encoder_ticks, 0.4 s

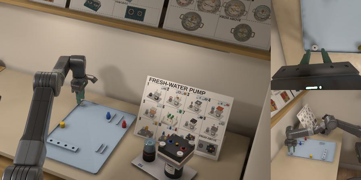R joints -11 78 19 0 82 104, 822 83 50, 0 0 -100, -100 5 0, 38. Torso joints 533. Base. Camera -711 -540 1219, 81 17 -56, 23 -97 4
1921,2936,2267,2046,2986,3231,38,533,0,0,2048

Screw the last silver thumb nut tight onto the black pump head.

1923,2935,2269,2047,2984,3230,38,533,0,0,2048
